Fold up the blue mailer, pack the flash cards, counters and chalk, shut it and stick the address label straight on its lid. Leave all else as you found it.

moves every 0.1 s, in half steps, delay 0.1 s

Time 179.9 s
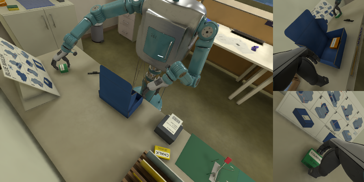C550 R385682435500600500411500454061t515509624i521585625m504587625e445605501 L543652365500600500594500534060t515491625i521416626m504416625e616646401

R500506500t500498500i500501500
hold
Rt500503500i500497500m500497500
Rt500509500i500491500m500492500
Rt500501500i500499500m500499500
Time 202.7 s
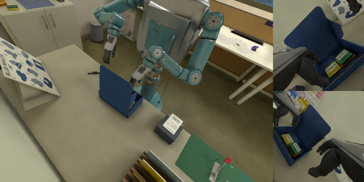C550 R479632411498600496465495406055t515512624i521581625m504582625e451606495 L520647377497600500563503577061t515492625i521416625m504416625e605629388

R563450427488520506500t500510500i500489500m500489500 L518506484496534516500t500496500i500505500m500505500
R564448425488522506500t500509500i500495500m500495500 L520506484496534516500t500496500i500505500m500505500
R560448423488520506500t500503500i500496500m500496500 L520506484496534516500t500496500i500505500m500505500
R544450419488518506500t500503500m500498500e552472395 L520508484496534516500t500496500i500505500m500505500
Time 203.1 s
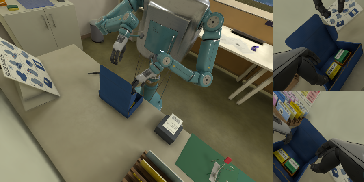C550 R492621394492599488452486414029t515524624i521568625m504568625e461610468 L524649374485599499579513559051t515487625i521421625m504422625e621627385

R522452414490514504500t500505499i500494499m500497499e540462415 L518508484496534516500t500496500i500505500m500505500
R490458410494510502500t500501500i500499500m500499500e521456440 L518506484498534518500t500496500i500505500m500505500
R462468413e495444464 L518506484498534518500t500496500i500505500m500505500
R455494429t500499500e486460486 L518508484496534516500t500495500i500505500m500505500
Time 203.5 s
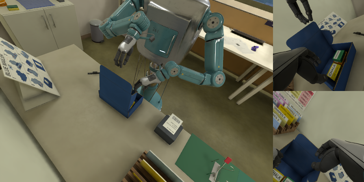C550 R496611376487598483443479421022t515528624i521564625m504566625e470602449 L528650371473596501589524538040t516483625i521427625m504428625e634620381

R459520447e492488500 L518506484496536516500t500495500i500505500m500505500
R475546470e498514510 L518506484496536516500t500495500i500505500m500505500
R488552486 L518506482498534518500t499495500i500505500m500505500
R496538496 L518506482498530516500t499495500i500505500m500505500
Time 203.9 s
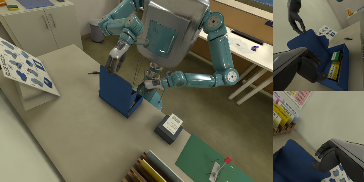C550 R489614364487598483443479421024t515528624i521566625m504567625e469598448 L531651367463593507593536513029t516477625i521433625m505434625e642610375

R498514500 L516506480496526514500t500495500i500505500m500505500
L514506484496528514500t500494500i500505500m500505500
L514506488498532516500t500494500i500505500m500505500
L516504486496534516500t500495500i500505500m500505500
